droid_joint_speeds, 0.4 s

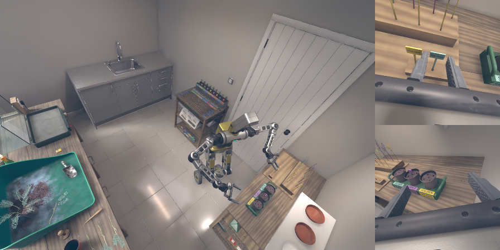R joints 101 66 -113 97 -3 20 -89, 568 -209 187, 61 75 -26, 77 -63 0, 110. L joints 16 96 -48 135 2 -58 -77, 418 410 71, 81 30 -51, 35 -94 0, 34. Torso joints 387. Base. Camera 805 -892 1475, -62 30 -73, 33 94 11

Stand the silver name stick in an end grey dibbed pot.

[0.00, 0.00, 0.00, 0.00, 0.00, 0.00, 0.00, 0.00, 0.00, -0.13, 0.03, -0.15, 0.01, 0.05, -0.10, 0.69, 0.000, 0.000, 0.000, 0.000]
